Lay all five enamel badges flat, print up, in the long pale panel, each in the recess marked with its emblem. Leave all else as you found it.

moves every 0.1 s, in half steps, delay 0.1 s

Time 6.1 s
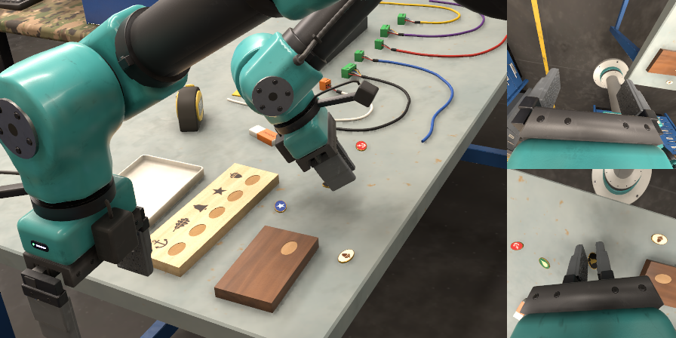C532 R518647482549587491482500402017 L454616386499600500551500586094

R427490483498596499500
R426492484500598500500
R426494487500598500500
R425498489499598502500
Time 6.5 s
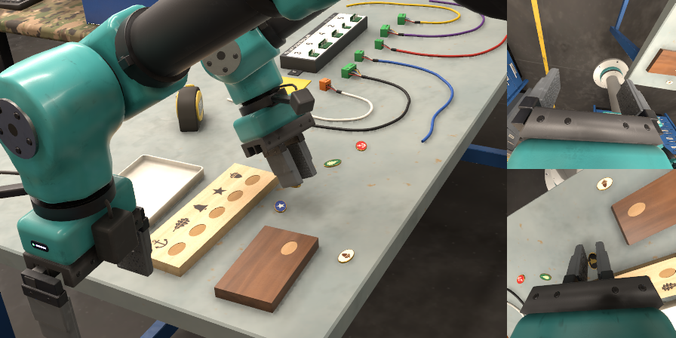C532 R504645478535587464428500431017 L454616386499600500551500586094

R421500490499598502500
R421500493500598500500
R424504496500592500500
R433508498502584501500
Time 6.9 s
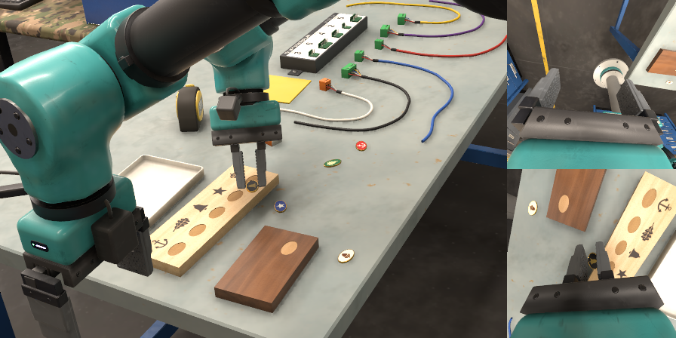C532 R485644476498587450400501506017 L454616386500600500551500586094

R446512500502564501500
R462514500502542501500
R477514500502520501500
R490510500502508501500
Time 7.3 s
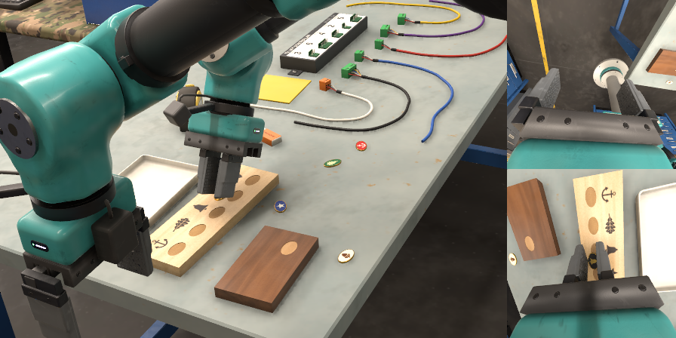C532 R473647475475587457414501551017 L454616386500600500551500586094

R497506500
hold
hold
hold
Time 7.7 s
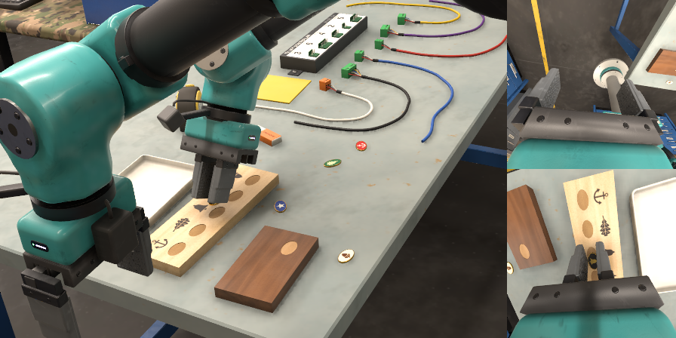C532 R472648475473587458416500554017 L454616386500600500551500586094

R499508494
R500516490
R499518492
R499514494500498500500
R500510497
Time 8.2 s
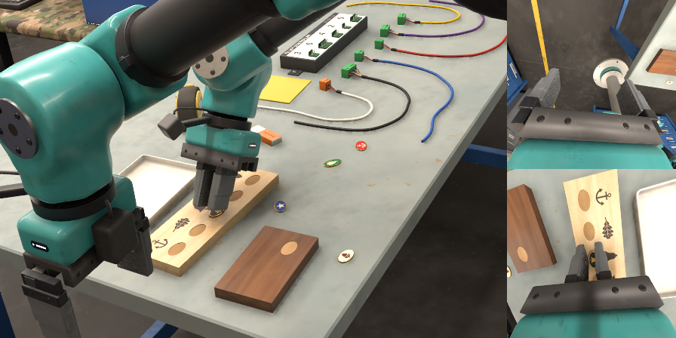C532 R472650474473587458416500554014 L454616386500600500551500586094

hold
R500500500
hold
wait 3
R500498500500500500516
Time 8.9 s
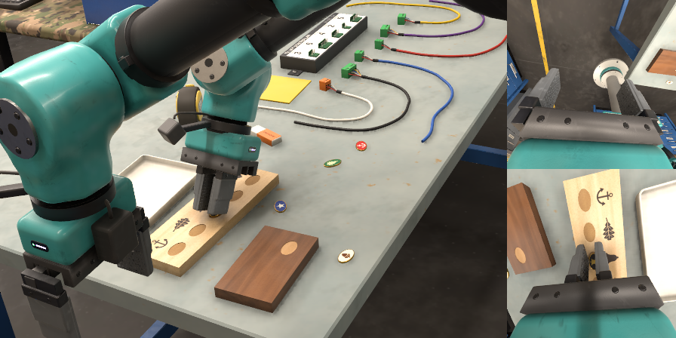C532 R472652473473587458416500554014 L454616386500600500551500586094

R502496501
R502492501
R500488503
R500490503
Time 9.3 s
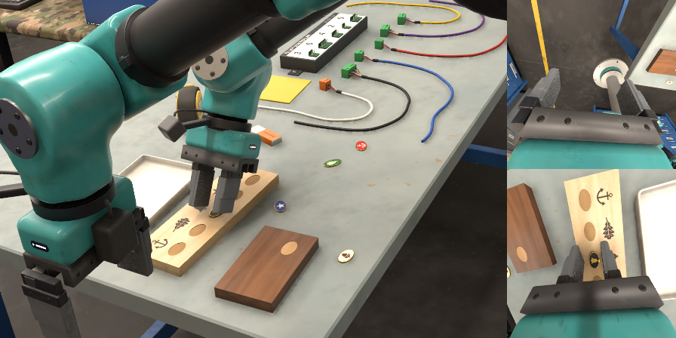C532 R472650474473587458416500554030 L454616386500600500551500586094

R502494501
R502498501
hold
hold
hold
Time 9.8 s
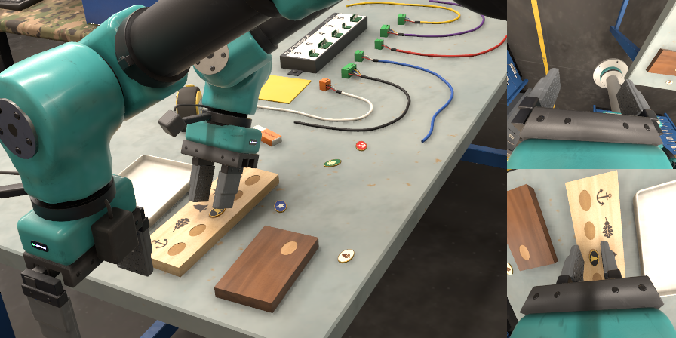C532 R472649474473587458416500554030 L454616386500600500551500586094

R497506500500508500500
R497510500500516500500
R497512500500514500500
R499510502500508500500
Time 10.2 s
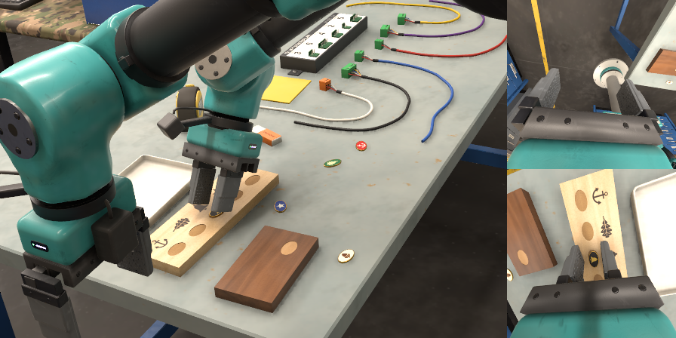C532 R472650474470587460420500559030 L454616386500600500551500586094

R500508500
R500504500
hold
R500500500500500500484
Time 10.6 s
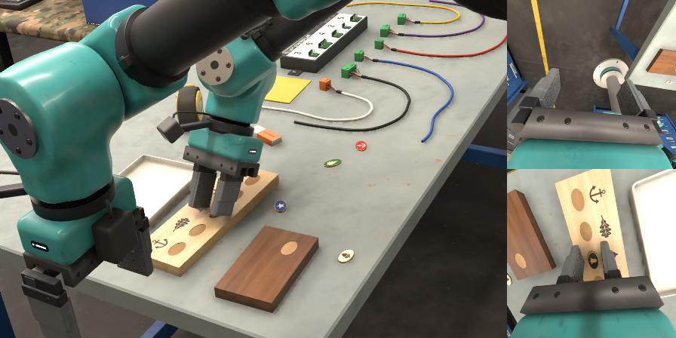C532 R471652474470587461421500561030 L454616386500600500551500586094

R500500500
hold
hold
R500498500
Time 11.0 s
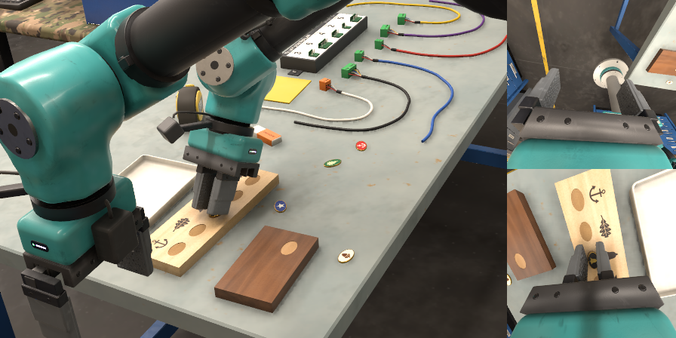C532 R471652474469587461421500561017 L454616386500600500551500586094

R500494500
R500494500
R500496500
hold
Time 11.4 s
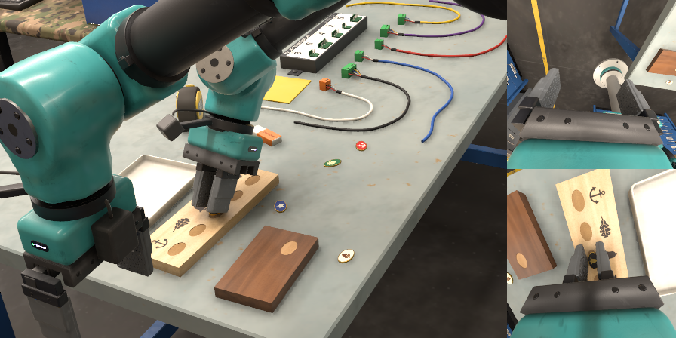C532 R471651474469587461421500561017 L454616386500600500551500586094

hold
hold
R501502498500492500500
R501504496500486500500
R500504497500488500500
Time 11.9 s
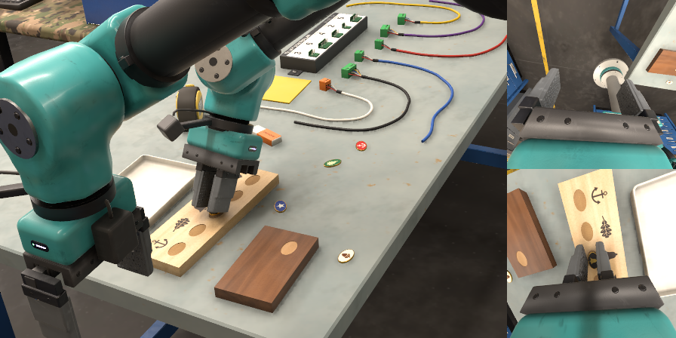C532 R472651474471587460419500558017 L454616386500600500551500586094

R500502497500492500500
hold
R500502500500498500510
R500500500500498500506
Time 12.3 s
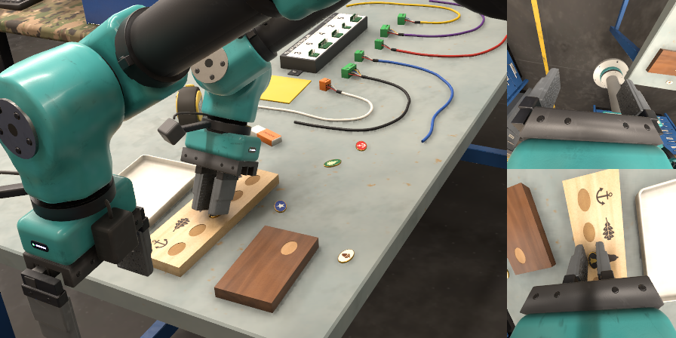C532 R472652473473587458416500554017 L454616386500600500551500586094

R500500500
hold
hold
hold
R506488502500498500507
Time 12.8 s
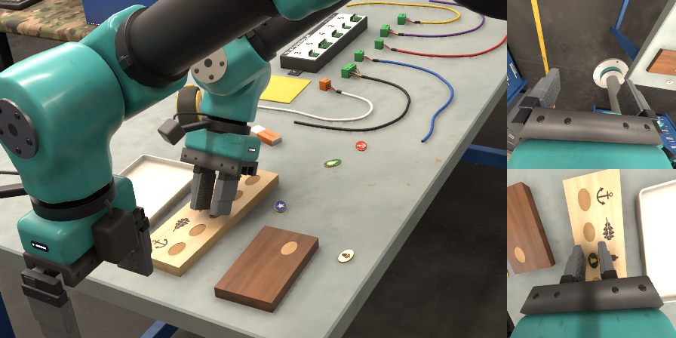C532 R472652474473587458415500553023 L454616386500600500551500586094

R516476505499492502500
R540474511499474502500
R565482518500454500500
R581490526500440500500
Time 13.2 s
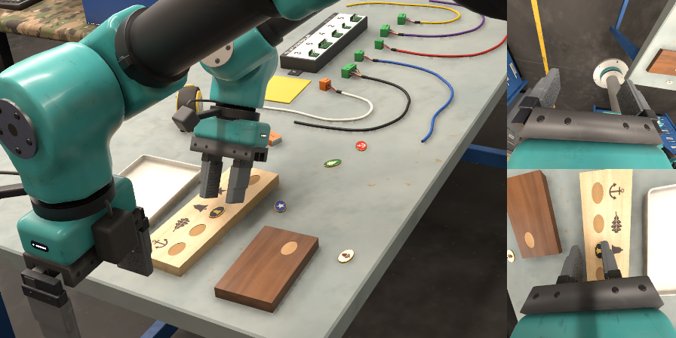C532 R476648475477586455411500545030 L454616386500600500551500586094

R587504529498436499500
R569514522498450499500
R547522515501468498500
R525520507501486498500
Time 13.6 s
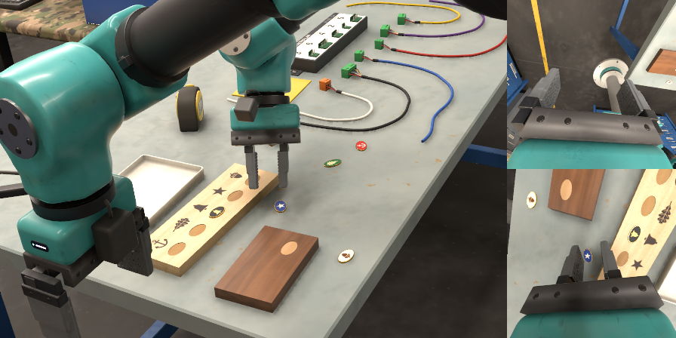C532 R494649480498586450400500503030 L454616386500600500551500586094

R509514502
R502508501500498500500
hold
hold
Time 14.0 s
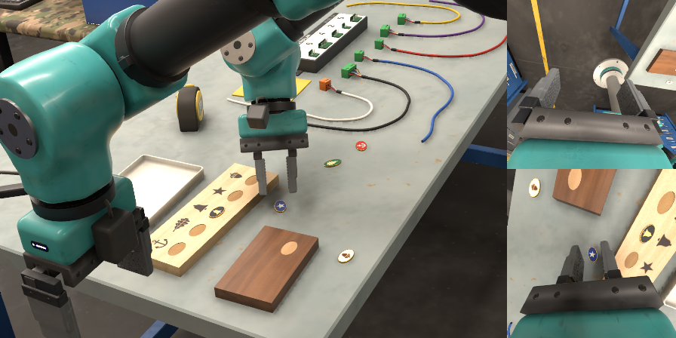C532 R496651481501587450400500498030 L454616386500600500551500586094

hold
R502510494
R503520490
R502522491
R501518496500498500500
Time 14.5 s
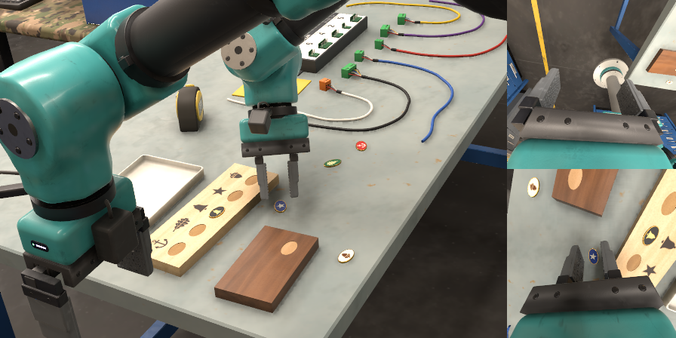C532 R496653480501587450400500498030 L454616386500600500551500586094

R501512498
R500508500
hold
R500504500500500500484
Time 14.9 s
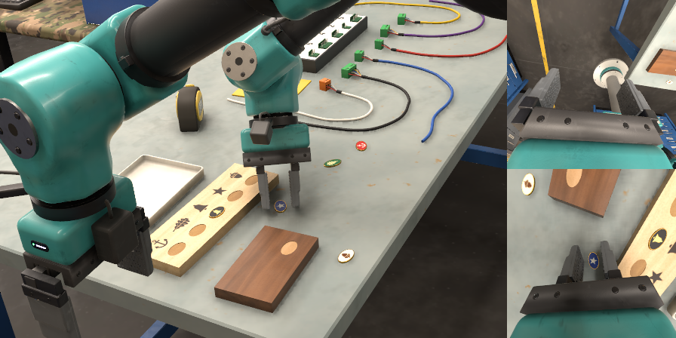C532 R496656479501586450400500497030 L454616386500600500551500586094

hold
hold
hold
L500500500
